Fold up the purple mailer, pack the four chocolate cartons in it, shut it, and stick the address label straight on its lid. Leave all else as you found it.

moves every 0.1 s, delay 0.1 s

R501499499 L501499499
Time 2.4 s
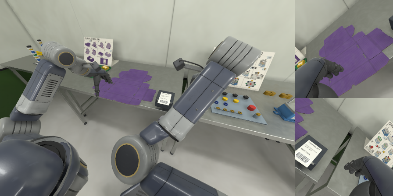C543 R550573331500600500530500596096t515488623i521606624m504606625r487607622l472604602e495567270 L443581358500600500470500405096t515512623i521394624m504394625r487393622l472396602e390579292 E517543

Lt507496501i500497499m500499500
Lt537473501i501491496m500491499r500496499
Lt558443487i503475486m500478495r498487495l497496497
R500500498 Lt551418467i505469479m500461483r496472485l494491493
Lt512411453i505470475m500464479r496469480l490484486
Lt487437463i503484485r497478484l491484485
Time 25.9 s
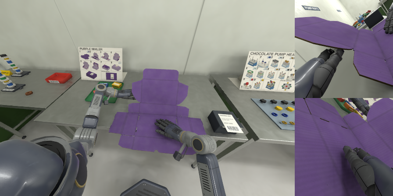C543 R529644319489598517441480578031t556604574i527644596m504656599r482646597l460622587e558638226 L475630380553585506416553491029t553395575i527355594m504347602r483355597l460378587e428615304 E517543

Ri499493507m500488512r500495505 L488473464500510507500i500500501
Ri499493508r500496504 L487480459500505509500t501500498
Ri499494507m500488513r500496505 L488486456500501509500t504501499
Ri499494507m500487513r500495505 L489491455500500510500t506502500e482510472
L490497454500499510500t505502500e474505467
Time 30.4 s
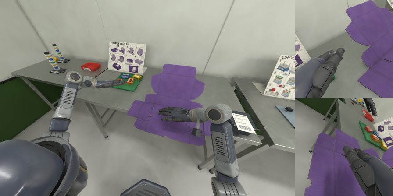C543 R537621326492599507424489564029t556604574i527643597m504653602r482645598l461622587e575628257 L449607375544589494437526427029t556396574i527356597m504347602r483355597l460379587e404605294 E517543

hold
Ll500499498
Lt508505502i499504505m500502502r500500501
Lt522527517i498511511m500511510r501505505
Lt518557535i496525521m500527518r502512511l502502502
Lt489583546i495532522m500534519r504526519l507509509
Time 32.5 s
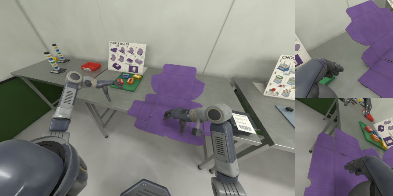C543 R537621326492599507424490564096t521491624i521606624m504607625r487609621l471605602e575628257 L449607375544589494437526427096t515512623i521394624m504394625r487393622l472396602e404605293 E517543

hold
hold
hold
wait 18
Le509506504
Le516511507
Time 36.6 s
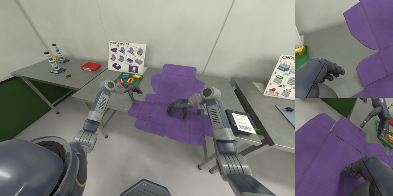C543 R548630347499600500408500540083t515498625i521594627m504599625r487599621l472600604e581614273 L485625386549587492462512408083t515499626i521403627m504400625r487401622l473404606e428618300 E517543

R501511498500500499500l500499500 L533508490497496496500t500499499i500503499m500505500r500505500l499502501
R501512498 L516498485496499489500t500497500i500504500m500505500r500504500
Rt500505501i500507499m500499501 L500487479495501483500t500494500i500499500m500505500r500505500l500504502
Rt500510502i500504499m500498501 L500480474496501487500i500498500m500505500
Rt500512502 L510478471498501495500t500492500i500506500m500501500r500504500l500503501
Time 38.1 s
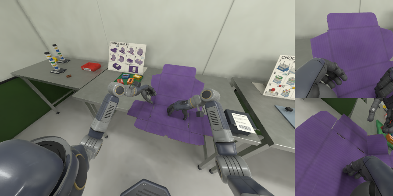C543 R548631348500600502408499539087t516497625i521598627m505599625r487599621l472599605e581615273 L509606363563577491465518408048t515484625i521420625m504421625r487421622l472419609e433624296 E517543

Rt500510501i501500500 L499514448526516506500t501493500i500502500m500501500
Rt500511501 L501517446526516506500t500498500i500502500m500502500l500502500
Rt500510501 L503518454522513503500t500494499i500504500r500501500
Rt500508501i500501500 L504518463517509499500t500502500i500502500
R500512499t500505501i500502499m500498501 L505518468514508497500
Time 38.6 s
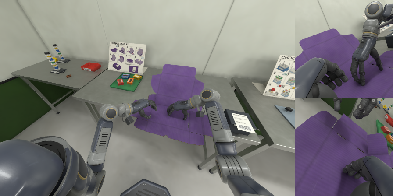C543 R548631348500600502408499539087t515497624i521598627m504599625r487599621l472599605e581615273 L507613337557582512440551438040t515480624i521424625m504424625r488424622l472422609e444637264 E517543

Rt500503501i500503499 L507520469515508496500
Rt500504501 L509525468516508495500e553479440
Rt500507501i500503499 L511529468515508494500e534476448
Rt500510501i500501500m499498501 L513531478515511492500
Rt500512501i500499500m499497501 L516529492514513489500
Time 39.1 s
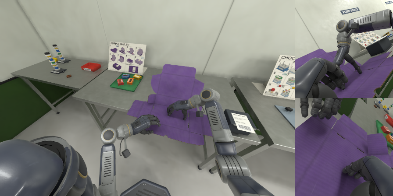C543 R548631348500600502408499539086t515496625i521597627m505598625r487599621l472599605e581615274 L512625320567570526440571464041t515481624i521425625m504425625r488424622l472422609e473630230 E517543

L519516506508509493500
Rt500510502i501500500m500497501 L521501516502504500500
Rt500508501i500501500m500498501 L517485514496500511500
Rt500505501i500502500 L511473509493497521500
L509470511492493522500t498496500
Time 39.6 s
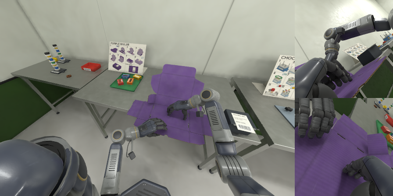C543 R548631348500600501408499539087t515496625i521598627m504598624r487599621l472599605e581615273 L522629322572565523438576480045t517485624i521425625m504425625r488424622l472422609e467634234 E517543

Rt500507501 L508473516492488519500t497494500
Rt500509501i500501500 L507478522493485516500t497492500
L506483528493482513500t497492499
L505488533494482511500t497491499
L505493536494483509500
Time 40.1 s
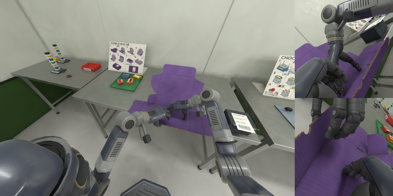C543 R548631348500600502408499540087t515497625i520598627m504598624r487599621l472599605e581615273 L525618331540589524424546454046t517486625i521425625m504425625r488424622l472422609e445637268 E517543

Rt500507501 L506500535494485507500t496490499
Rt500505501i501501500 L506507531495488506500
L503507522497493504500t495490499
Rt500504501 L500504512499497502500t494491498
Rt500505501 Lt494491498
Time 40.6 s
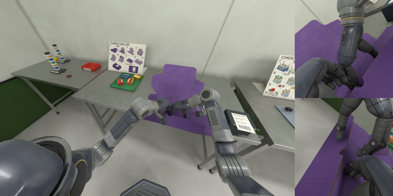C543 R548631348500600502408499540087t515497625i520599626m504599624r487599621l472599605e581615273 L527618347523595522432532434043t517482625i521425625m504425625r488424622l472422609e445629293 E517543

Rt500508501i500499500
Rt500510501i500498500m500496501
Rt500512501i500497500 L499503501499500500500t497496499
hold
Rt500511501m501496501 L498503501t499497500
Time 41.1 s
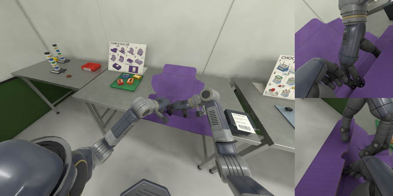C543 R548631348500600502408499540085t515497625i520596627m503599624r487599621l472599605e581615273 L527618348522595522433531433039t513478624i521425625m504425625r488424622l472422609e445628294 E517543

Rt500510501i500501500 L487501493494498496500t499498500e493505489
Rt500509501m501497501 L469498481486495490500
Rt500508501i500502499 L454504477481493486500t500501500
Rt500507501 L448516482479494485500t500502500
L446520494481495485500t500503500
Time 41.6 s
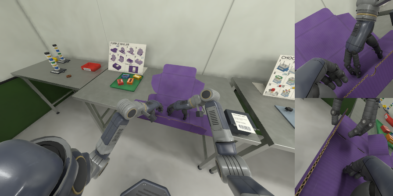C543 R548631348500600502408499540086t515497625i520597627m503599624r487599621l472599605e581615273 L514619340536593506443527422037t513477624i521425625m504425625r488424622l472422609e442633283 E517543

Rt500506501i501503499 L444517506484495486500t501503500
Rm501498501 L452510514487496488500t502503500
L466503517490497490500
Rt500506501 L486495522494498493500
L506487529
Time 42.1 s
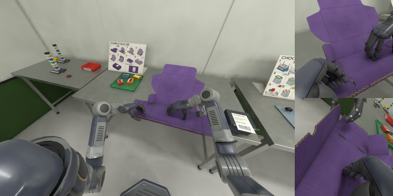C543 R548631348500600502408499540086t515497625i521596627m503598624r487599621l472599605e581615273 L491624345556582487454518413041t515481624i521425625m504425625r488424622l472422609e442636269 E517543

L522484527
L532486519
L537490507t501498501e499492520
L538495497t502497501
L532499491
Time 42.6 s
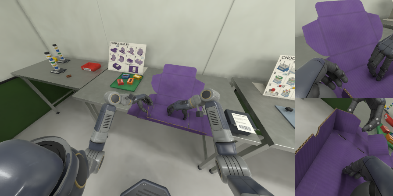C543 R548631348500600502408499540086t515497625i521596627m504598624r487599621l472599605e581615273 L505617354557581486454517413044t513484624i521425625m504425625r488424622l472422609e437631285 E517543

L524502487
L511489492t502498500
L496466503t502499500
L484462506504501501500t502502500i500498500m500499500r500498500l500498500
Rt500507501i500502499 L476476501510503503500t501501499i499500500m500501500r500501500l501500500
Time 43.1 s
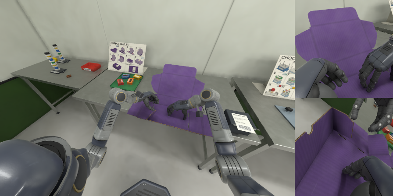C543 R548631348500600502408499540086t515497625i521596627m504599625r487599621l472599605e581615273 L511608352557581487455519413040t516480625i521425625m504425625r488424622l472422609e438629290 E517543

L467495486516504505500t499506499i500496500m500496500r500496500l500496500
L459510468522505506500t499501500i499500500m499500500r500501500l500499500
L459518463524505506500t499507500i500494500m500494500r500494500l500495500
L465522469523504505500l500496500
L472526476522502503500t500506500i500494500m500494500r500493500l500494500
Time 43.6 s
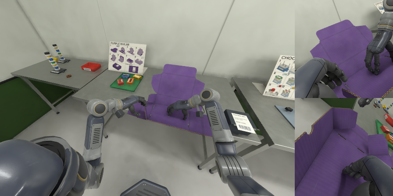C543 R548631348500600502408499540085t515497625i520596627m503599625r487599621l472599605e581615273 L491610341550586514446543428049t515485624i521421625m504421625r487421622l472418609e440635272 E517543

L478531482520501501500t500504500
L481535485519500500500i500498500e569490451
L485533489516499500500i500498500m500498500e556486468
L490525494511499500500t500501500r500499500e534489484
L495516497506500501500
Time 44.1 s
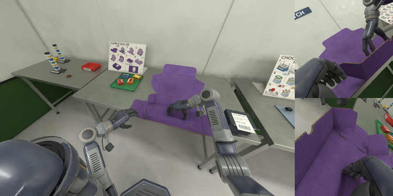C543 R548631348500600502408499540085t515497625i520596627m503599625r487599621l472599605e581615274 L480625334549576543446565447059t515490624i521416625m504416625r487416622l472413609e472634242 E517543

L498507499
hold
hold
hold
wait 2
L500500501
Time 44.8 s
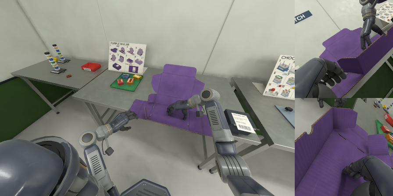C543 R548631348500600502408499540085t515497625i520596627m503599625r487599621l472599605e581615273 L479628334548574546445567449060t515491624i521415625m504415625r487415622l472413609e476633240 E517543

hold
hold
hold
L499527500501501498500
L499552500503501497500
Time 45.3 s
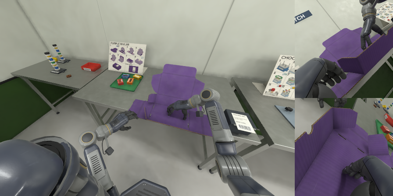C543 R548631348500600502408499540085t515497625i520596627m503599625r487599621l472599605e581615273 L479629334549574546445567450060t515491624i521415625m504415625r487415622l472413609e476633240 E517543

L499556501503501496500
L501547504503501497500
L506536516503500497500e493504508
L511524527503500497500
L512506527
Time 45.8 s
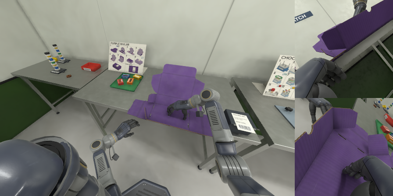C543 R548631348500600502408499540085t515497625i520596627m503599625r487599621l472599605e581615273 L481655339555567549450574455060t515491624i521415625m504415625r487415622l472413609e477633240 E517543

L510488520
L506472511499499500500
L503463503497498499500
L504464496489494497500l500499500
L506470493482491495500
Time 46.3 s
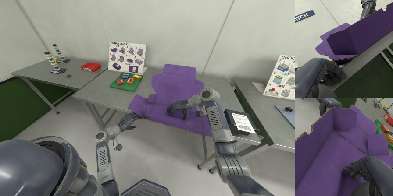C543 R548631348500600502408499540085t515497625i520596627m503599625r487599621l472599605e581615273 L484644346555568548452573451060t515491624i521415625m504416625r487415622l472413609e471635242 E517543

L512471496487496494500
L518470501496502494500l500501500
L521473504503506492500e490504507
L519478504506507490500i501498500e492503508
L512488502
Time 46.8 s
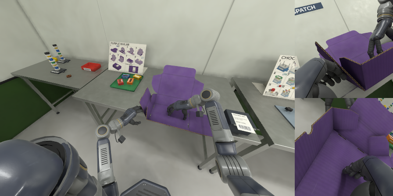C543 R548631348500600502408499540085t515497625i520596627m503599625r487599621l472599605e581615273 L493629345564566540461572442060t515491624i520417626m504415625r487415622l472413609e470635242 E517543

L505496500501502498500
Li502496500
hold
L501499499499500499500t500503500i502493499m500498500r500497500l501499500
L500492496492500496500i501492499
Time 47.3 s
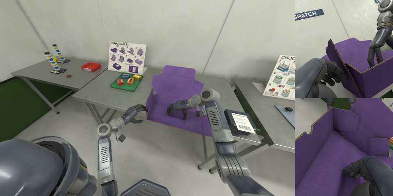C543 R548631348500600502408499540086t515497625i520596627m503599625r487599621l472599605e581615273 L495626346567563539463574444060t515491624i521417625m504415625r487415622l472413609e468636243 E517543

L500485494484501493500t500504500i501491499m500497500r500497500l500496500
L501484494480501492500t500504500i501491500m500496500r500497500l500496499
L503488495481500491500r500497500l500496499
L506493494490495485500t500504500i501493500m500496500r500496500l500497499
L508496493500490479500t500504500i501495500m500496500r500496500l500496499
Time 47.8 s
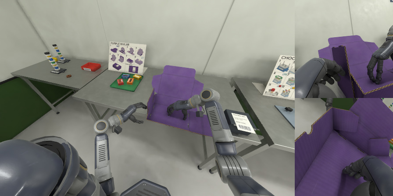C543 R548631348500600502408499540086t515497625i520596627m503598625r487599621l472599605e581615273 L496620342577560521473560425073t515496624i521406625m504410625r487410622l472408608e464637246 E517543

L510498494504488478500t500504500i501495500m500496500r500496500
L510498495505487480500t500499500i500501500m500500501r500501500l500501500e547475474
L509495500506488489500t500498500i500504500m500501500r500502500l500501500e535478482
L509491505506490500500t500496500m500504500r500504500l500501501e518487490
L512489511507496511500t500499500i500503501m500500499r500503500l499499500e497502500
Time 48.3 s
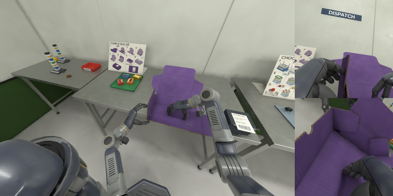C543 R548632348500600502408499540085t515497625i520596627m503599625r487599621l472599605e581615273 L500616341584532543511569428077t515498624i521405625m504408625r487408622l473410609e486626232 E517543

L516489514507502518500t501492501i500505501m500501500r500503500l499500500e477516512
L515493510507510520500i500504501e462524523
L513498503506516520500t501490500i500504500m500502500r500503500l500502501e452526531
L512501500505519520500t501491500r500502500e442523536
L512502499503519520500
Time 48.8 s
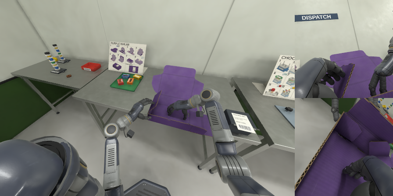C543 R548631348500600502408499540086t515497625i520596627m503599625r487599621l472599605e581615273 L507613345576553537477576439073t515497624i520409625m504410625r487412622l472410609e474634240 E517543

L511505500498516522500
L509507500495511522500
L507507501495506517500
L505506501497504511500t499493500i501504500m500504500r500503500l500503500
hold
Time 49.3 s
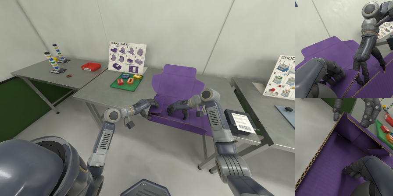C543 R549631348500600502408499540086t515497625i520596627m503599625r487599621l472599605e581615273 L510616344560578519441559445067t516492624i520411625m504410624r487413622l472412609e441637263 E517543

hold
Lt499492500i500504500m501505501r500503500l500500499
Lt499490500i500505501l499498498
R503509497t500512501i500501500m501494501r500497500l500498501
R514493495t501524501i500495501m501491501 Lt499489499i500505500m501506500l499499498
R525474493t502537498i500487502m501487500r500495500l500496502
